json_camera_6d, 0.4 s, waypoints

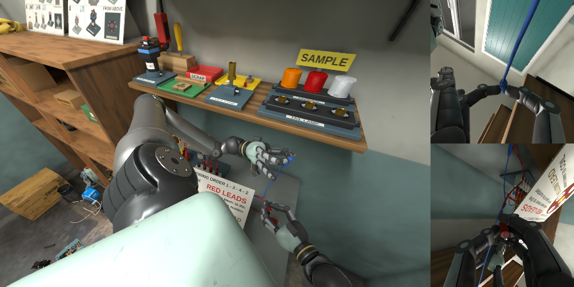R 195 231 555, -32 -41 86, -89 45 -11, 10, tips 0 -12 144, 23 2 145, 0 16 147, -23 1 145. L 219 49 455, 62 18 -76, 78 -23 58, 6, tips 0 14 130, 23 -89 140, 0 -9 131, -23 -78 145. Base. Head 61 43. Camera 811, 0 -73 -68
{"right": {"position": [0.195, 0.231, 0.555], "rotation": [0.339, 0.795, 0.503, -0.886, 0.450, -0.113], "gripper": 0.010, "thumb": [0.000, -0.012, 0.144], "index": [0.023, 0.002, 0.145], "middle": [0.000, 0.016, 0.147], "ring": [-0.023, 0.001, 0.145]}, "left": {"position": [0.219, 0.049, 0.455], "rotation": [0.068, 0.958, 0.280, 0.781, -0.226, 0.583], "gripper": 0.006, "thumb": [0.000, 0.014, 0.130], "index": [0.023, -0.089, 0.140], "middle": [0.000, -0.009, 0.131], "ring": [-0.023, -0.078, 0.145]}, "base": [0.000, 0.000, 0.000], "head": [1.067, 0.752]}

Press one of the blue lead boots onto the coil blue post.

{"right": {"position": [0.194, 0.231, 0.555], "rotation": [0.339, 0.795, 0.503, -0.886, 0.450, -0.113], "gripper": 0.000, "thumb": [0.000, -0.006, 0.141], "index": [0.023, 0.000, 0.144], "middle": [0.000, 0.006, 0.144], "ring": [-0.023, 0.000, 0.144]}, "left": {"position": [0.219, 0.049, 0.455], "rotation": [0.067, 0.957, 0.281, 0.781, -0.226, 0.583], "gripper": 0.000, "thumb": [0.000, -0.004, 0.116], "index": [0.023, -0.088, 0.141], "middle": [0.000, 0.017, 0.113], "ring": [-0.023, -0.077, 0.145]}, "base": [0.000, 0.000, 0.000], "head": [1.065, 0.751]}
